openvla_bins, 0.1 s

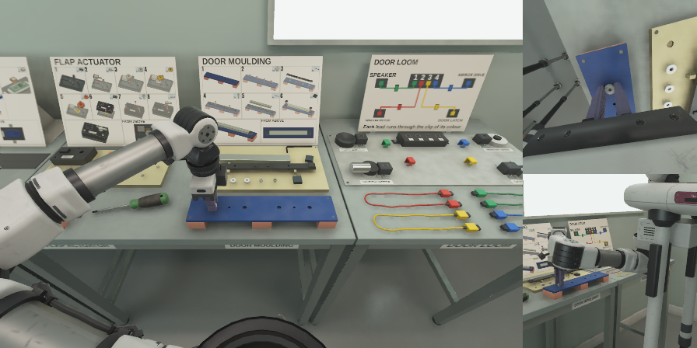R -124 74 593, 0 73 69, 0 -69 73, 17. Base. Head 0 44. Camera 508, 0 -72 -69

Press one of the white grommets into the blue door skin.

128 128 128 128 128 128 0 128 128 128 128 128
